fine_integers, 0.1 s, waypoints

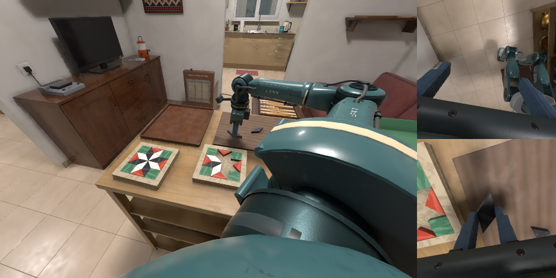R 332 -544 68, 2 0 -100, 42 -91 1, 28. L 262 402 379, 0 0 -100, 0 -100 0, 110. Base. Head -50 40. Camera 84 -65 468, 49 -59 -64, -77 -64 0
33245,-54438,6791,30627,6766,254,2816,26162,40160,37905,31402,-7,-10,11000,0,0,0,-8741,6996

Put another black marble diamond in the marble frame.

30391,-47527,7551,31378,2127,148,2013,26165,40167,37813,31400,-7,-6,11000,-24,8,-1,-8710,6991
